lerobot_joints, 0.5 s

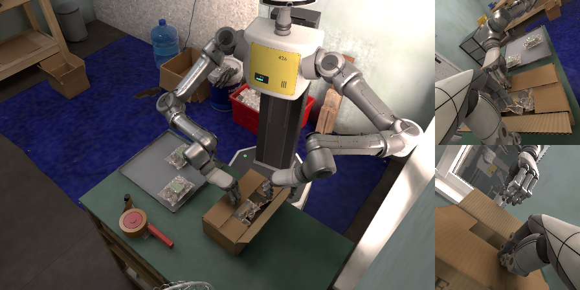R joints 50 31 -51 99 76 -42 -19, 644 74 891, 10 41 -91, 20 88 42, 0, tips 19 51 132, 27 57 136, 6 53 134, -11 56 132. L joints 53 67 -43 113 99 -66 -25, 599 229 978, 1 0 -100, -24 97 0, 50, tips 12 -12 134, 24 -79 136, 7 -78 135, -11 -79 131. Torso joints 698. Base. Camera 1318 389 2003, -59 -33 -73, -47 88 -3
{"right_j1.pos": 50.2, "right_j2.pos": 30.9, "right_j3.pos": -50.7, "right_j4.pos": 98.9, "right_j5.pos": 76.0, "right_j6.pos": -41.8, "right_j7.pos": -18.9, "right_grip.pos": 0, "right_thumb_x.pos": 18.8, "right_thumb_y.pos": 50.6, "right_thumb_z.pos": 131.8, "right_index_x.pos": 26.6, "right_index_y.pos": 57.0, "right_index_z.pos": 136.2, "right_middle_x.pos": 6.2, "right_middle_y.pos": 52.6, "right_middle_z.pos": 134.3, "right_ring_x.pos": -11.4, "right_ring_y.pos": 55.7, "right_ring_z.pos": 131.6, "left_j1.pos": 53.1, "left_j2.pos": 67.1, "left_j3.pos": -42.8, "left_j4.pos": 113.2, "left_j5.pos": 99.5, "left_j6.pos": -65.7, "left_j7.pos": -24.7, "left_grip.pos": 49, "left_thumb_x.pos": 12.2, "left_thumb_y.pos": -11.8, "left_thumb_z.pos": 134.1, "left_index_x.pos": 24.4, "left_index_y.pos": -78.5, "left_index_z.pos": 135.7, "left_middle_x.pos": 6.8, "left_middle_y.pos": -78.4, "left_middle_z.pos": 135.2, "left_ring_x.pos": -11.4, "left_ring_y.pos": -79.0, "left_ring_z.pos": 131.2, "t1.pos": 697.8, "forward.pos": 0.0, "left.pos": 0.0, "turn_left.pos": 0.0}

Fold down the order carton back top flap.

{"right_j1.pos": 50.1, "right_j2.pos": 30.8, "right_j3.pos": -50.8, "right_j4.pos": 98.7, "right_j5.pos": 75.9, "right_j6.pos": -41.7, "right_j7.pos": -19.0, "right_grip.pos": 0, "right_thumb_x.pos": 21.5, "right_thumb_y.pos": 63.0, "right_thumb_z.pos": 125.7, "right_index_x.pos": 22.4, "right_index_y.pos": 43.4, "right_index_z.pos": 130.3, "right_middle_x.pos": 6.1, "right_middle_y.pos": 49.1, "right_middle_z.pos": 132.4, "right_ring_x.pos": -11.5, "right_ring_y.pos": 56.1, "right_ring_z.pos": 131.2, "left_j1.pos": 54.1, "left_j2.pos": 65.7, "left_j3.pos": -40.3, "left_j4.pos": 105.2, "left_j5.pos": 112.5, "left_j6.pos": -78.8, "left_j7.pos": -50.2, "left_grip.pos": 17, "left_thumb_x.pos": 13.8, "left_thumb_y.pos": -32.2, "left_thumb_z.pos": 131.5, "left_index_x.pos": 23.9, "left_index_y.pos": -70.5, "left_index_z.pos": 134.1, "left_middle_x.pos": 5.8, "left_middle_y.pos": -73.1, "left_middle_z.pos": 134.6, "left_ring_x.pos": -11.4, "left_ring_y.pos": -77.4, "left_ring_z.pos": 131.2, "t1.pos": 697.6, "forward.pos": 0.0, "left.pos": 0.0, "turn_left.pos": 0.0}
